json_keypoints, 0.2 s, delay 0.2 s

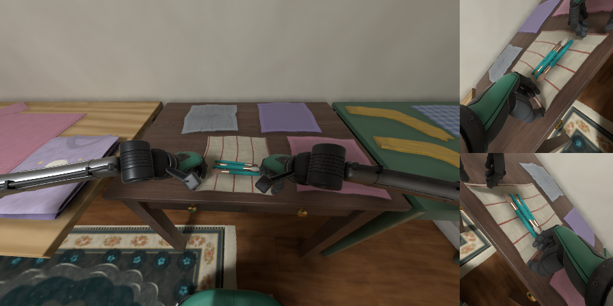R 444 -113 800, 0 -1 -100, 94 35 0, 32, tips 15 23 124, 21 70 125, 4 71 125, -12 71 122, -28 73 109. L 448 107 803, 2 0 -100, -92 38 -2, 32, tips 15 -23 125, 21 -70 125, 4 -71 125, -12 -71 122, -28 -73 109. Base. Head 3 32. Camera 182 -19 1197, 70 6 -71, 5 -100 -3
{"right": {"points": [443.5, -112.8, 920.3, 419.6, -122.7, 800.3, 468.3, -104.3, 800.3], "thumb": [15.1, 23.3, 123.9], "index": [20.9, 70.3, 125.1], "middle": [4.1, 70.5, 124.9], "ring": [-12.4, 70.7, 121.7], "little": [-27.6, 73.1, 109.0]}, "left": {"points": [445.7, 107.9, 922.9, 423.6, 117.3, 802.4, 472.0, 97.4, 803.4], "thumb": [14.7, -23.1, 124.6], "index": [20.6, -69.9, 125.3], "middle": [4.0, -70.8, 125.4], "ring": [-12.3, -71.0, 121.7], "little": [-27.8, -72.8, 109.0]}, "base": [0.0, 0.0, 0.000], "head": [0.052, 0.558]}

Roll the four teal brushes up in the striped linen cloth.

{"right": {"points": [447.2, -106.5, 905.7, 423.4, -116.5, 785.7, 471.8, -98.1, 785.7], "thumb": [15.1, 23.9, 124.1], "index": [21.0, 69.8, 124.7], "middle": [4.1, 69.8, 124.9], "little": [-27.5, 72.9, 109.0]}, "left": {"points": [449.1, 104.7, 909.1, 427.0, 114.0, 788.6, 475.4, 94.1, 789.5], "thumb": [14.6, -23.2, 124.7], "index": [20.6, -70.1, 125.4], "middle": [3.9, -70.7, 125.4], "ring": [-12.3, -71.1, 121.7], "little": [-27.7, -73.0, 109.0]}, "base": [-0.1, 0.2, 0.000]}
